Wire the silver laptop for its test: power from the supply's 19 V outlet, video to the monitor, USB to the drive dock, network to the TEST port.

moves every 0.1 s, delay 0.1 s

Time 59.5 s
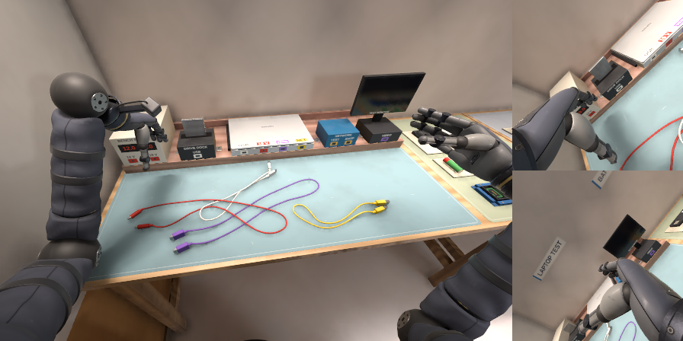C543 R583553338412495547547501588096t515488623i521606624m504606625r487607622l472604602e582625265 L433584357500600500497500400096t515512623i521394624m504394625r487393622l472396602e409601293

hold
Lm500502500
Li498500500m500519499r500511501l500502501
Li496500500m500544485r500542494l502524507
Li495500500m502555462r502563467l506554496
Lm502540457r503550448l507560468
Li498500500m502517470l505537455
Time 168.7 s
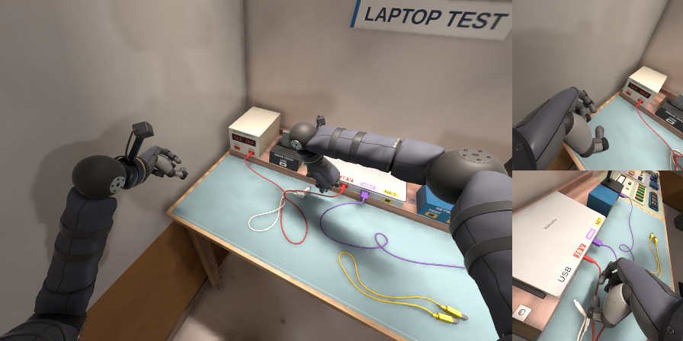C544 R551626368499596529587516453012t517528606i517566608m506543574r490541565l478539560e582561310 L451594352559572537554499416016t517474606i517431608m506456574r490460566l479461560e406619267

R485519509498500491500
R493517505499500494500
R498513502499500497500
R500506501
hold
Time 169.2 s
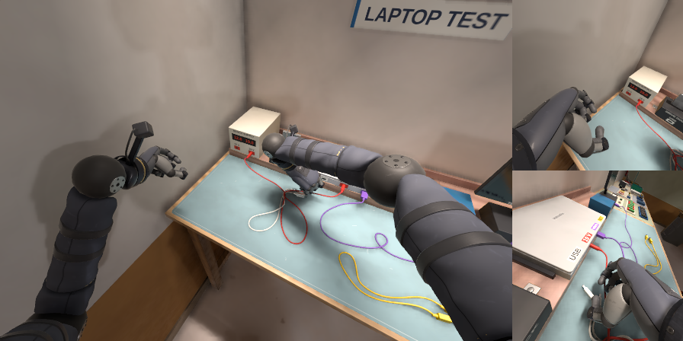C544 R544635373514596525588500452012t517527606i517566608m506543574r490541565l478539560e561567313 L451594352559572537554499416016t517474606i517431608m506456574r490460566l479461560e406619267

R500500500
hold
R500501500
R501505501
R501510501500501500500
R501514501
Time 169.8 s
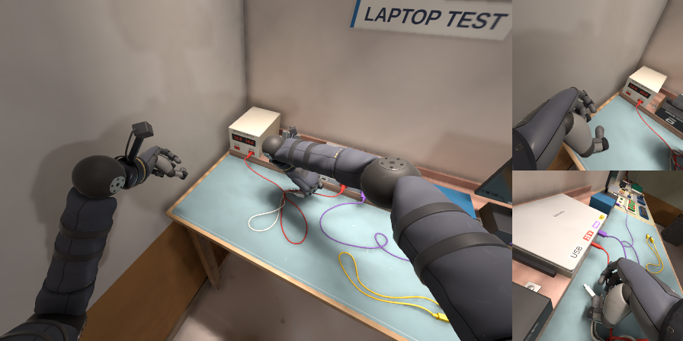C543 R544637373514596525588500452012t517527606i517566608m506543574r490541565l478539560e561568313 L451594352559572537554499416016t517474606i517431608m506456574r490460566l479461560e406619267

R501517502501501500500
R501517502
R502514501
R501510501
R500507500
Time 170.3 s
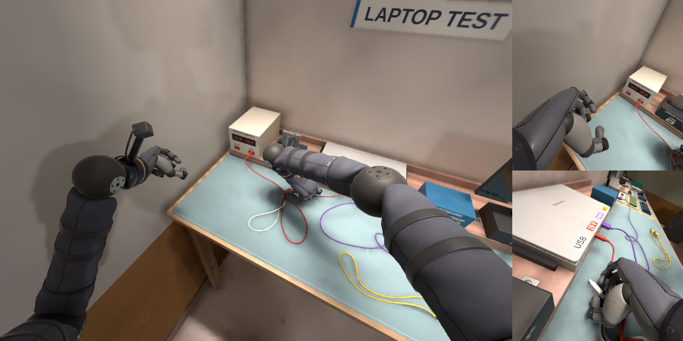C544 R545645374514596525587501451012t517527606i517566608m506543574r490541565l478539560e557573312 L451594352559572537554499416016t517474606i517431608m506456574r490460566l479461560e406619267

R500504500
R500502500
hold
hold
hold
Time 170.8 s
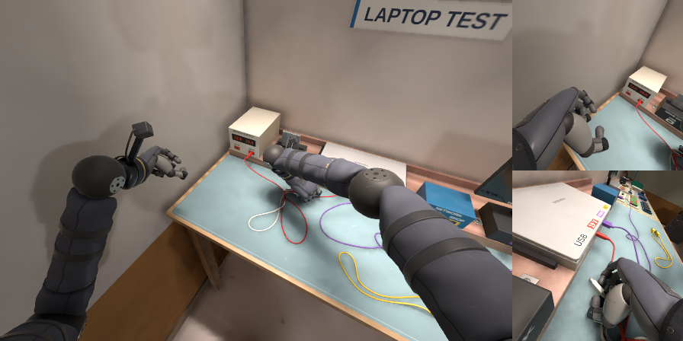C543 R545646374514596525587500451012t517527606i517566608m506544574r490541565l478539560e556574312 L451594352559572537554499416016t517474606i517431608m506456574r490460566l479461560e406619267

Rt500503500i500497500
Rt500505500i500495500
hold
Ri500495500
Rt500502500i500495500
Ri500495500
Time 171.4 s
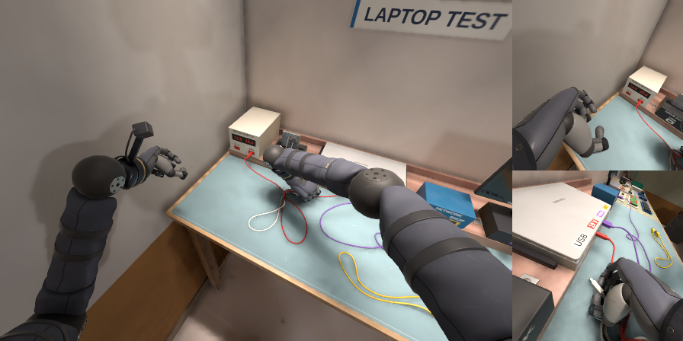C543 R545646374514596525587500451005t517532606i518560608m506544574r490541565l478539560e556574312 L451594352559572537554499416016t517474606i517431608m506456574r490460566l479461560e406619267

Rt500502500i500495500
Rt500501500i500499500
Rt501503498i501496498
Rt501507496i502492495m500500497r500500497l501500497
Rt501510495i502490494
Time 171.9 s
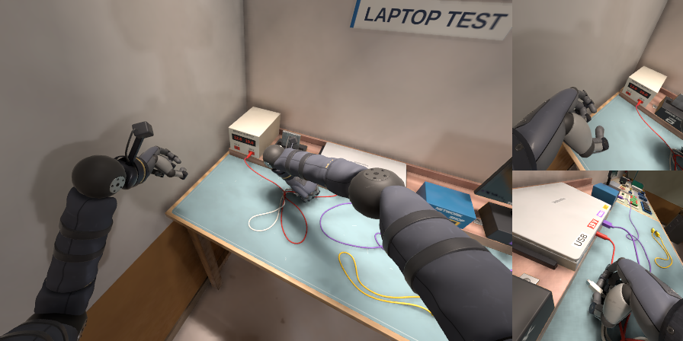C543 R545646374514596525587500451001t518534606i519557608m506544574r490541565l478539559e556574312 L451594352559572537554499416016t517474606i517431608m506456574r490460566l479461560e406619267

R499498500m500500497r500500497
R499492500m500500497r500500497l501501497
R500485500m500500497
R500479500t501506497i501494497m500500497r500500497l500500498
R500475500t501504498i501496498m500500497r500501497l500500498
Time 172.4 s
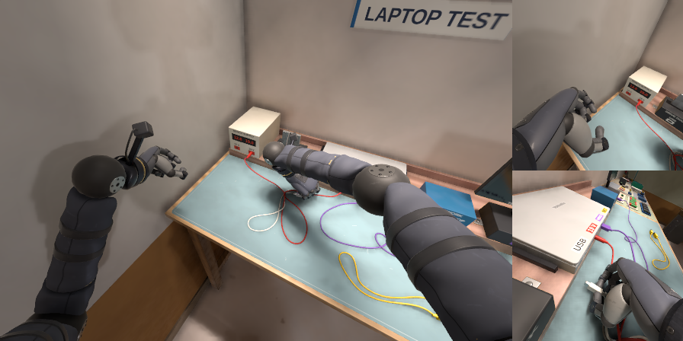C544 R545642374514596525587501451000t517535606i519555608m506544568r490541560l479540555e558572312 L451594352559572537554499416016t517474606i517431608m506456574r490460566l479461560e406619267

R501473500m500500497l500500498
R500478500t501504499m500500497r500501498l500501498
R500484500
R500492500
Rm500501499r499501499l500501499
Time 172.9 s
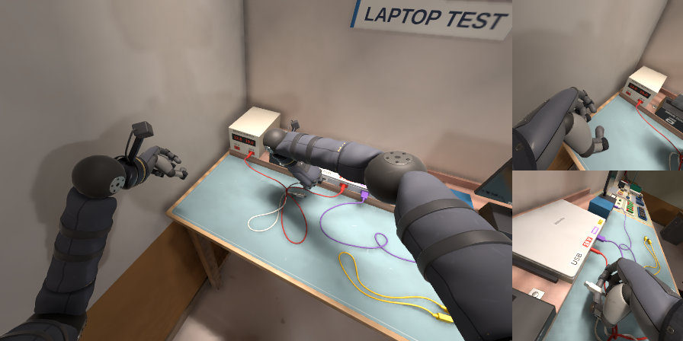C543 R545631374514596526587501451000t517535606i519555608m507544564r490542557l478541552e562565314 L451594352559572537554499416016t517474606i517431608m506456574r490460566l479461560e406619267

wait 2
R499498500501500501500
R498496500502500504500
R497494501503499507500
R497494502505499509500
R495493503507498512500
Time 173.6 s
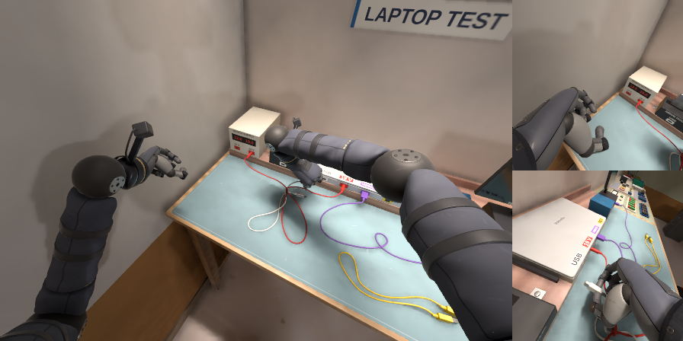C544 R544630374509596528587506451000t517535606i519555608m507545564r489542556l478541551e565563314 L451594352559572537554499416016t517474606i517431608m506456574r490460566l479461560e406619267

R493493503508498515500
R492493503509498517500
R491495504509498517500
R491496504509498517500
R491497504509498517500
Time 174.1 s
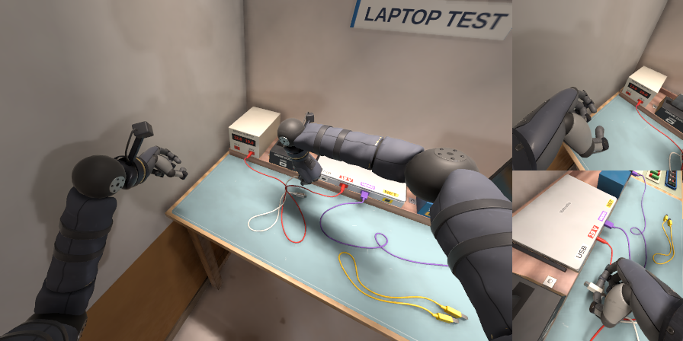C543 R539626377483589542583536457000t517535606i519555608m507545564r489542556l478541551e579562311 L451594352559572537554499416016t517474606i517431608m506456574r490460566l479461560e406619267

R491498505509498517500
R490499505509498517500
R489500505509498517500
R489501505509498517500
R488503505509498516500
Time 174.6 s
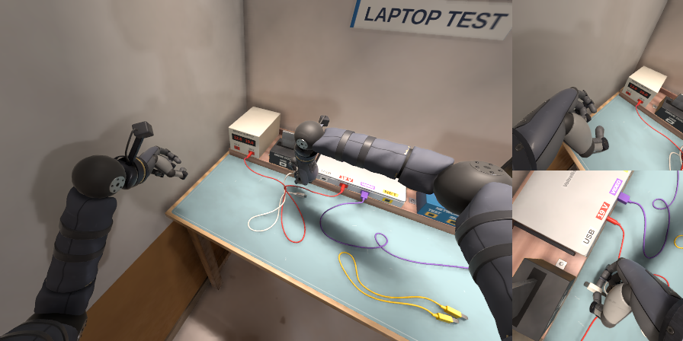C543 R533624380456571554568566468000t517535606i519555608m507545564r489542556l478541551e591565306 L451594352559572537554499416016t517474606i517431608m506456574r490460566l479461560e406619267

R488503505509498516500
R487505506509498517500
R487506506509498517500
R486508506509498517500t501504498
R487508506509498516500t501505497i501494497
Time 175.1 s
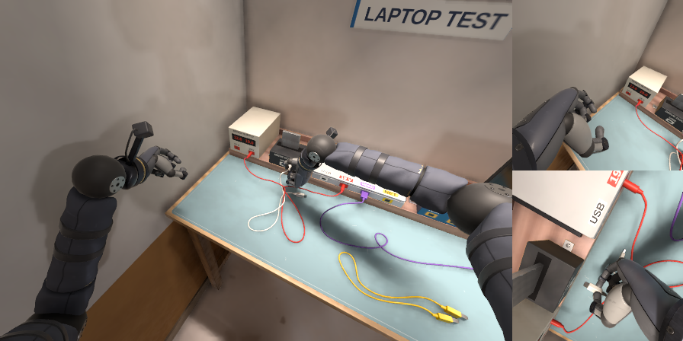C543 R525626383436545562545588483000t517535606i519555608m507545564r489542556l478541551e598573301 L451594352559572537554499416016t517474606i517431608m506456574r490460566l479461560e406619267

R488508506509498515500t501506497
R489508505508498514500t501505498m500500499r500501499
R491509504507499512500i500495498
R493510504506499510500t501504499
R496513504504499508500
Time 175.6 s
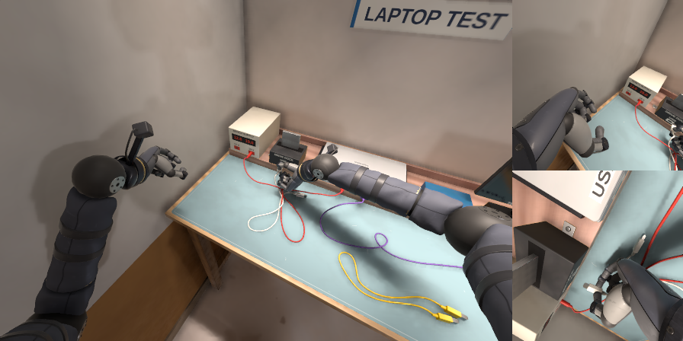C543 R519629386426517565520598498000t517535606i519555608m507545563r490543556l478541551e599583296 L451594352559572537554499416016t517474606i517431608m506456574r490460566l479461560e406619267

R500514505503499507500m500500501
R502510506r500500501
R503505506501500502500
R502501504
hold
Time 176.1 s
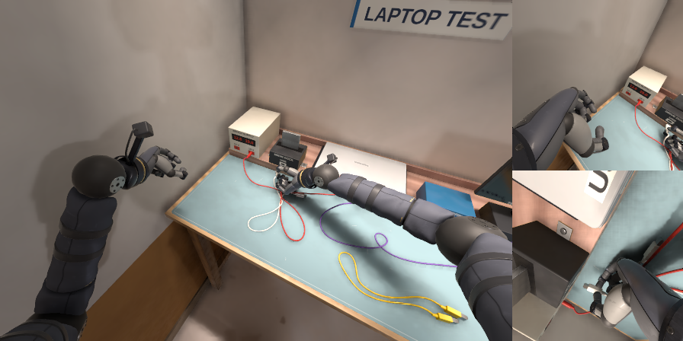C544 R518634389423506564510599503000t517535606i519555608m507545563r490543557l478541551e597588295 L451594352559572537554499416016t517474606i517431608m506456574r490460566l479461560e406619267

hold
R501500502499503501500
R501500503498505502500
R501499503497505503500
R501499504496505503500
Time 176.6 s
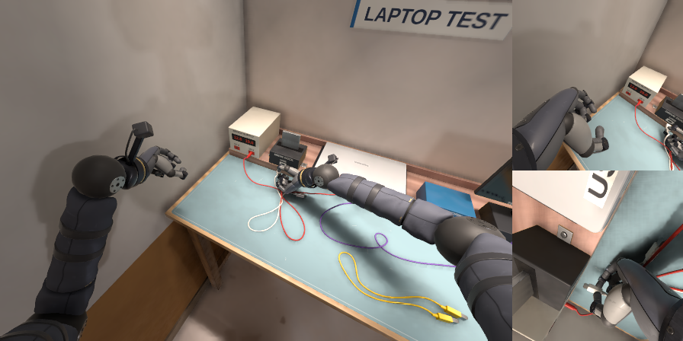C543 R519634390426506567509600501000t517535606i519555608m507545563r490543557l478541551e597588295 L451594352559572537554499416016t517474606i517431608m506456574r490460566l479461560e406619267

R501499504496506502500
R501499504497505502500
R501499504498503502500
R502499504
R502499504e499496503
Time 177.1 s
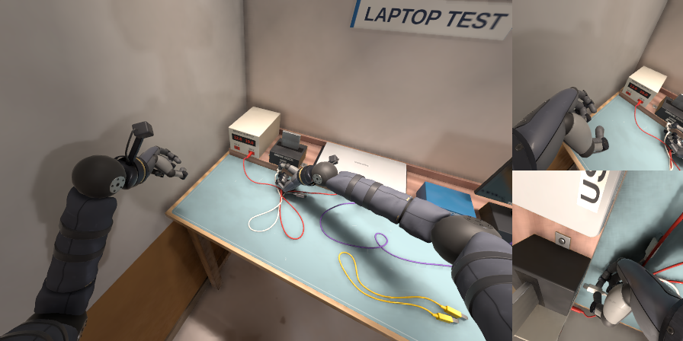C543 R520634393431507572505600495000t517535606i519555608m507545563r490543557l478541551e596588296 L451594352559572537554499416016t517474606i517431608m506456574r490460566l479461560e406619267

R502500504
R502500504
R502500503
R502500503t502505498i501494497
Rt502506497r500500499
